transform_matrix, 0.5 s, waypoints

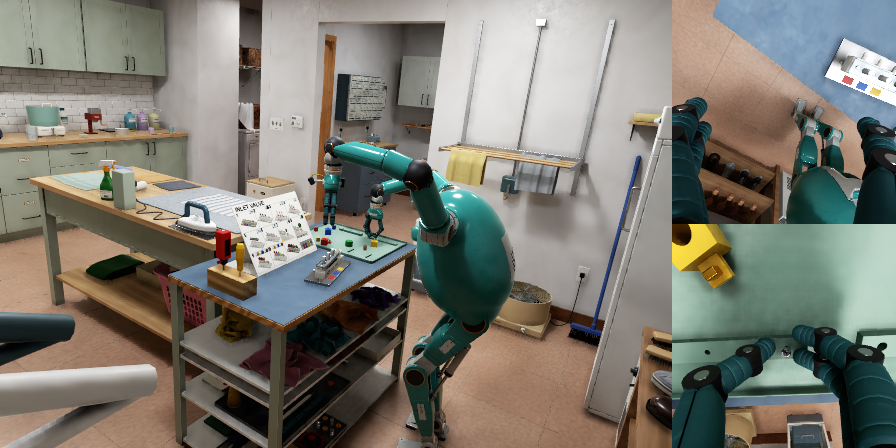R 454 -351 851, 0 0 -100, 98 -22 0, 14, tips 0 -16 146, 12 15 147, -12 15 147. L 398 425 1156, 0 0 -100, 35 -94 1, 126, tips 0 75 145, 12 -74 147, -12 -74 147. Base. Camera -165 1854 1597, 34 -89 -29, -93 -37 7
right matrix: 0.220 0.975 0.001 0.454 0.975 -0.220 -0.004 -0.351 -0.004 0.002 -1.000 0.851; gripper: 0.014; thumb: 0.000 -0.016 0.146; index: 0.012 0.015 0.147; middle: -0.012 0.015 0.147
left matrix: 0.938 0.347 0.003 0.398 0.347 -0.938 -0.005 0.425 0.001 0.005 -1.000 1.156; gripper: 0.126; thumb: 0.000 0.075 0.145; index: 0.012 -0.074 0.147; middle: -0.012 -0.074 0.147
base: 0.000 0.000 0.000

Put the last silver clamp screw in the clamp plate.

right matrix: 0.222 0.975 0.006 0.454 0.975 -0.222 0.000 -0.352 0.002 0.006 -1.000 0.850; gripper: 0.012; thumb: 0.000 -0.009 0.146; index: 0.012 0.030 0.147; middle: -0.012 0.009 0.147
left matrix: 0.940 0.342 0.004 0.398 0.342 -0.940 -0.008 0.426 0.001 0.009 -1.000 1.156
